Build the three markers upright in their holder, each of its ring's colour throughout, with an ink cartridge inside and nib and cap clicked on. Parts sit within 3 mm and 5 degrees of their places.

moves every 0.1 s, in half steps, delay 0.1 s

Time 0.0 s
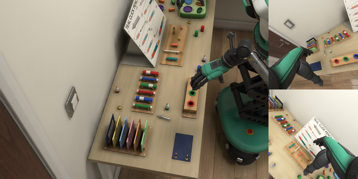C551 R551749578500600501400500492096t515488623i521606624m504606625r487607622l472604602e599734655 L557753457500600499600500508096t515512623i521394624m504394625r487393622l472396602e639757424

hold
B501502499
B503508497
B506517494
B509527491
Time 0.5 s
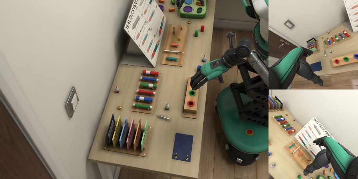C551 R551749577500600500400500492096t515488623i521606624m504606625r487607622l472604602e599734654 L556753456500600499600500508096t515512623i521394624m504394625r487393622l472396602e638757423

B512535488
B515543485
B518550483
B521556481
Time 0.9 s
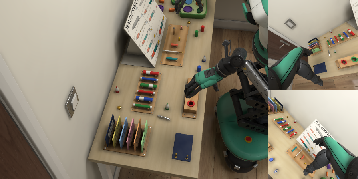C551 R548749566500600500400500496096t515488623i521606624m504606625r487607622l472604602e599734643 L549753445500600499600500504096t515512623i521394624m504394625r487393622l472396602e630757411

R499500496 B523561479
B524565477
L499500498 B525568476
B526570476
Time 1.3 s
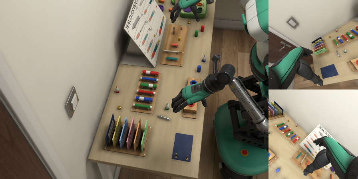C551 R541749548500600501400500502096t515488623i521606624m504606625r487607622l472604602e597734623 L535753427500600499600500498096t515512623i521394624m504394625r487393622l472396602e615757389

B526570476
B526570476
B525568476
B524566477
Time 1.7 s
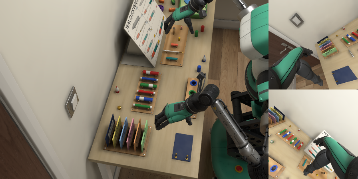C551 R532749528501600501400500509096t515488623i521606624m504606625r487607622l472604602e593734599 L518753407500600499600500491096t515512623i521394624m504394625r487393622l472396602e595757364

B523562478
B521557480
B518551482
B515544485
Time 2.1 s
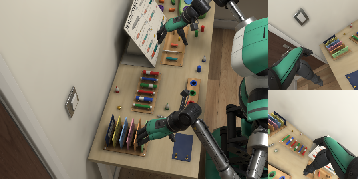C551 R524749511501600501401501515096t515488623i521606624m504606625r487607622l472604602e589734578 L502753391500600499599500485096t515512623i521394624m504394625r487393622l472396602e576757343

B513536488
B510528490
B507519493
B504510496
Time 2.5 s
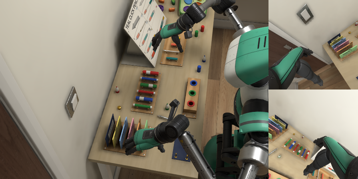C551 R518749501501600501402501518096t515488623i521606624m504606625r487607622l472604602e585734565 L493754383500600500598500482096t515512623i521394624m504394625r487393622l472396602e564757331

hold
hold
hold
hold
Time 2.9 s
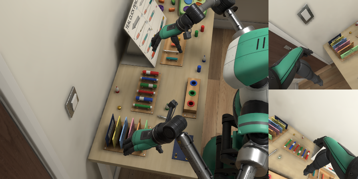C551 R518749501501600500402500518096t515488623i521606624m504606625r487607622l472604602e585734563 L492753383500600499598500482096t515512623i521394624m504394625r487393622l472396602e562757330

hold
hold
hold
hold
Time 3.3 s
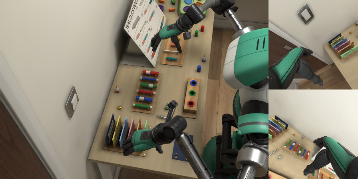C551 R518749501501600501402501518096t515488623i521606624m504606625r487607622l472604602e585734563 L492753383500600499598500482096t515512623i521394624m504394625r487393622l472396602e562757329

Rm500498500
Ri498500500m500481499r500489501l500498501
Ri496500500m500456485r500458494l502476507
Ri495500500m502444462r502436467l506446496
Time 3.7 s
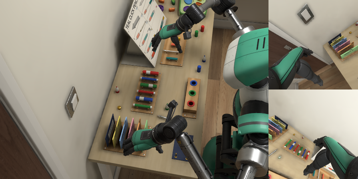C551 R518749501501600501402500518096t515488623i520606624m504595625r487600622l472603603e585734563 L492753383500600499598500482096t515512623i521394624m504394625r487393622l472396602e562757329

Rm502457456r503448447l507438468
Ri498500500m502481468r502477454l504461454
Rr501497475l502488462
Rm500499494r500500493
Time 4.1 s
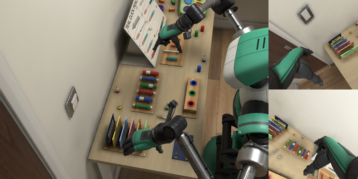C551 R518749501501600501402500518071t515488623i516604624m506544580r490540571l478538570e585734563 L492753383500600499598500482096t515512623i521394624m504394625r487393622l472396602e562757329

Rm500500495r500500498
Rr500500498l500500498
R501502496496500499500
R501506489491502498500
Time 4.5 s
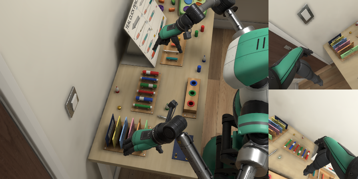C551 R518749501501600500402501518072t515488623i516605624m506544575r490540567l479539560e585734563 L492753383500600499598500482096t515512623i521394624m504394625r487393622l472396602e562757329

R503510481485504498500
R504512472478506496500e505502505
R507516465471506494500e505502503
R509516458464508491500e503506503
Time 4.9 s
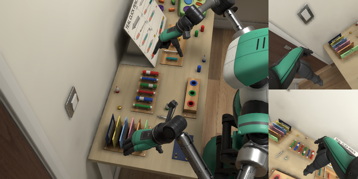C551 R519751496503599488402505521072t515488623i516605624m506544574r490540566l478539560e585735563 L492753383500600499598500482096t515512623i521394624m504394625r487393622l472396602e562757329

R511518449459512489500e502510506
R513518442452516484500e502512506
R516516437446520478500e507510509
R519512434440522473500e507512509
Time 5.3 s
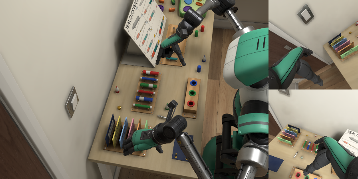C551 R521755484509591459406521526072t515488623i516605624m506544574r490540566l478539560e585736564 L492753383500600499598500482096t515512623i521394624m504394625r487393622l472396602e562757329

R522504431437526468500e507512509
R526500430433532461500e505518509
R524492431428536452500e507518510
R521484434424540443500e507518509
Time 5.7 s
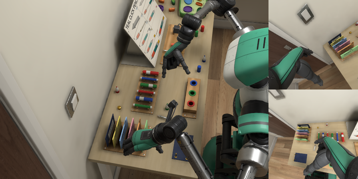C551 R526755469515561422421555527072t515488623i516605624m506544574r490540566l478539560e586739566 L492753383500600499598500482096t515512623i521394624m504394625r487393622l472396602e562757329

R519476441423544432500e512516511
R513470449421546425500e511516509
R505466459420548415500e511518509
R496464470419550404500e509524510
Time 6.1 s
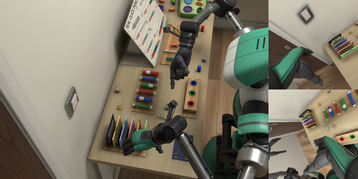C551 R529747456502506400463593505072t515488623i516605624m506544574r490540566l478539560e588742567 L492753383500600499598500482096t515512623i521394624m504394625r487393622l472396602e562757329

R484466482421550396500e512522511
R474468491420550387500e508518508
R467470501418548380500e510518507
R462478511417546374500e506518507
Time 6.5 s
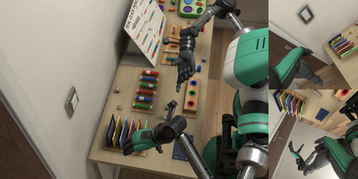C551 R523739453456469416527585454072t515488623i516605624m506544574r490540566l478539560e590745569 L492753383500600499598500482096t515512623i521394624m504394625r487393622l472396602e562757330

R455490519416544370500e506514507
R449506527414542366500e506514507
R447522532413542367500
R440534538411546367500
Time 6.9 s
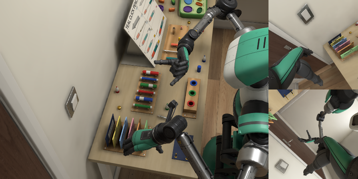C551 R512739459413494452548502412072t515488623i516605624m506544574r490540566l478539560e591748570 L492753383500600499598500482096t515512623i521394624m504394625r487393622l472396602e562757329

R433538542411554369500
R430546547415562376500
R436560553419568384500e484470486 Le498500501
R448574560425574390500e485464483
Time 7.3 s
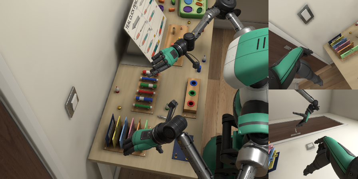C551 R499750468419552473481433428072t515488623i516605624m506544574r490540566l478539560e590746569 L492753383500600499598500482096t515512623i521394624m504394625r487393622l472396602e562757329

R467580567430582399500e489458482
R489586570438588405500e489460482
R508586573446592413500e488462480
R525582574455594423500e490462480
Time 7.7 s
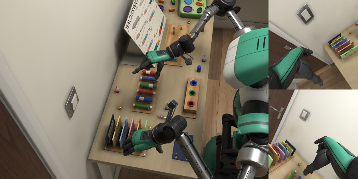C551 R495769482455586476413452492072t515488623i516605624m506544574r490540566l478539560e587739566 L492753383500600499598500482096t515512623i521394624m504394625r487393622l472396602e562757330

R542574573466594431500e492462479
R554564574474594439500e494462479
R566552571484592444500e494464479
R573538567493590452500e496464478
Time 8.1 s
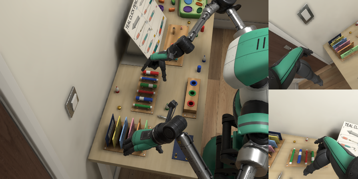C551 R505784497482595474418500558072t515488623i516605624m506544574r490540566l478539560e586733563 L492753383500600499598500482096t515512623i521394624m504394625r487393622l472396602e562757330

R579528561501584458500e496468480
R578516555506576463500e496470478
R576504549511568466500e497474482
R572496542515562471500e497476482
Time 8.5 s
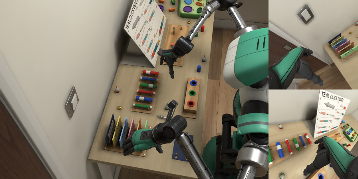C551 R521789509496598480465517592072t515488623i516605624m506544574r490540566l478539560e587727560 L492753383500600499598500482096t515512623i521394624m504394625r487393622l472396602e562757330

R567488537516554475500e500478484
R559486531517546479500e500480485
R551484525515538481500e499484488
R543484519515530485500e499486490
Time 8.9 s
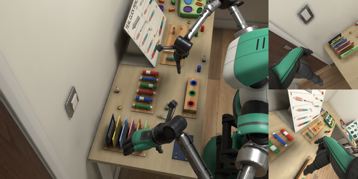C551 R535787517507599491503509600072t515488623i516605624m506544574r490540566l478539560e587723558 L492753383500600499598500482096t515512623i521394624m504394625r487393622l472396602e562758330

R533484514511524488500
R524488510510518491500
R514492506507510494500
hold
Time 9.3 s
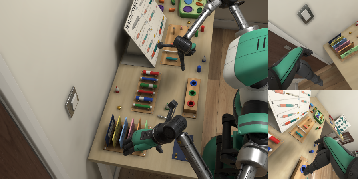C551 R541785520513599497519501598072t515488623i516605624m506544574r490540566l478539560e587721556 L492753383500600499598500482096t515512623i521394624m504394625r487393622l472396602e562757330

hold
R500500500500500500500
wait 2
R494500502t500504501i500497501 L507500509500504500500
R488500501t500509501i500491501 L514502521500510500500
R482500503t500511501i500489501 L523506539500518500500
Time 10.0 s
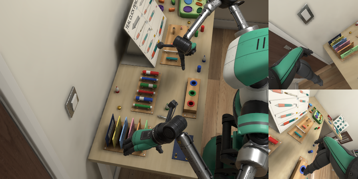C551 R541785520514599497520500598071t515488623i516605624m506544574r490540566l478539560e587721556 L492753383500600499598500481096t515512623i521394624m504394625r487393622l472396602e562757330

R478502504t500513500i500488500 L534510553500524500500
R471506508t500512500i500487500 L544516569500530500500
R465508508t500513500i500487500 L549520578500534500500
R459508509t500514500i500487500 L550524581502538499500
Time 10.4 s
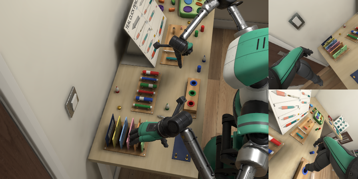C551 R537785521514599497520500598048t515504624i516590625m506544574r490540566l478539560e584721555 L499755393500600499594500466096t515512623i521394624m504394625r487393622l472396602e561758330

R455510509t500513500i500488500 L551530579502538499500
R449514510t500505500i500494500 L551536577502538499500e493504504
R447518511t501522496i502478496m500500498r500500498l501500498 L551538577500538500500e486504508
R446520513t499500500i500498500m501500500r500500501l501500500e469506480 L548542576499538498500e480506512
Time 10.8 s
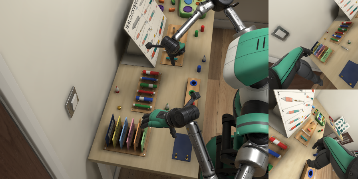C551 R528787523514599497520500598026t515518624i516575625m506544574r490540566l478539560e579722552 L509761409499600499582500443096t515512623i521394624m504394625r487393622l472396602e559759331

R447522513t500499500i499500500r500500501 L546546574499538498500
R447522511t499493502i498509502m500500501r500500501 L545550572502536499500
R449526510 L544556569502536499500
R451528510 L541562563502538499500
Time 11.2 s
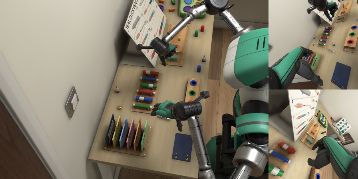C551 R517792526514599497520500598021t515521624i515571625m507544574r490540566l479539560e573724548 L518771425499600499564499423096t515512623i521394624m504394625r487393622l472396602e554761334

R453532511 L538566560502538499500
R457534510 L533562551502534499500
R459534509 L528554540502528499500
R464532506500500500500 L518540528500520500500
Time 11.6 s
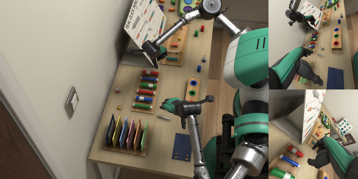C551 R507798528514599497520500598022t515521625i515573626m506543574r490540566l479539560e566729545 L525784437499600499542499409096t515512623i521394624m504394625r487393622l472396602e550766337

R471532506e478514481 L511528518500514500500
R476530505 L505514509e498500501
R481526505
R484520502
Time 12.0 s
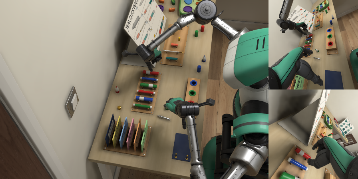C551 R501805529515599497520500598022t515521625i515573626m506543574r490540566l479539560e561732541 L528790441499600499532499405096t515512623i521394624m504394625r487393622l472396602e548769339

R490516503 L502500499
R494512502
R496508501
hold
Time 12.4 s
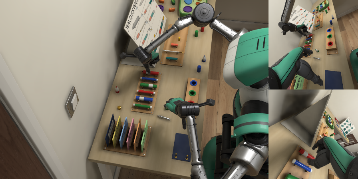C551 R498809530514599497520500598022t515521625i515573626m506543574r490540566l479539560e559734540 L528790441499600499532499405096t515512623i521394624m504394625r487393622l472396602e548768339

hold
hold
hold
R502514499500498500500t500506500i500496500
R504530499500496500500t500508500i500494500
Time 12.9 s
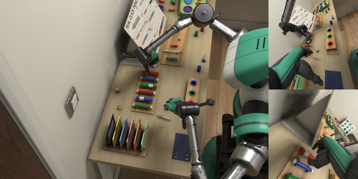C551 R498809530514599497520500598022t515521625i515573626m506543574r490540566l479539560e559735540 L528790441499600499532500405096t515512623i521394624m504394625r487393622l472396602e548768339

R504538499
R500532500t500506500i500494500
R500520500t500505500i500494500
R500512500t500505500i500494500
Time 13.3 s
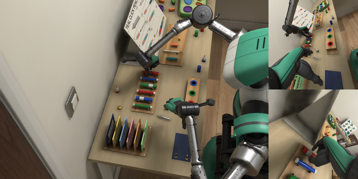C551 R498815529514599498518500598011t515529625i515567626m506543574r490540566l479539560e558737540 L528790441499600499532499405096t515512623i521394624m504394625r487393622l472396602e548768339

Rt500506500i500494500
Rt500502499i500498499
Rt501507498i501493498m500500499r500500499l500500499
Rt501513495i502487495m500500497r500500497l500500497
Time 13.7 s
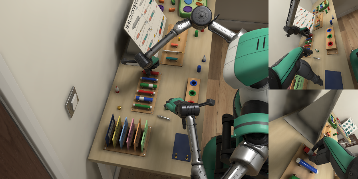C551 R498817529514599498518500598006t515532625i515563626m506543574r490540566l479539560e558738540 L528790441499600499532500405096t515512623i521394624m504394625r487393622l472396602e548768339

Rt502517494i503484494
Rm500500497r500500497
Rm500500497r500500497l501501497
Rm500500497
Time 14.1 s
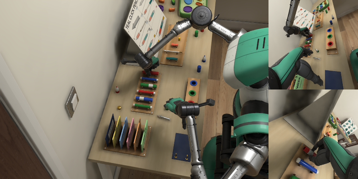C551 R498817529514599498518500598004t515533624i516561625m506544571r490540563l479539557e558738540 L528790441499600499532500405096t515512623i521394624m504394625r487393622l472396602e548768339

Rm500500497r500500497
Rm500500497r500500497l500500498
hold
R500494500m500500497r500501497l500500498
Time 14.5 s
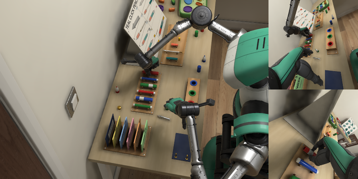C551 R498817529514599498518500598004t515534624i516561625m506544567r490540559l479540554e558738540 L528790441499600499532500405096t515512623i521394624m504394625r487393622l472396602e548768339

R500488500
R502478499500498500500m500500497l500501498
R505468496496496501500
R509462493493492504500i502484495m500501498r499501499
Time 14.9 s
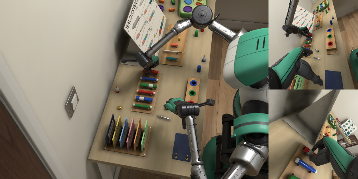C551 R498814529514599498518500598004t515534624i516561625m507544564r490541557l479541552e558737540 L528790441499600499532499405096t515512623i521394624m504394625r487393622l472396602e548768339

R513462488488486508500
R517468485482480509500e538474533
R522474481476476511500r500502499l500501499
R525482478474474511500
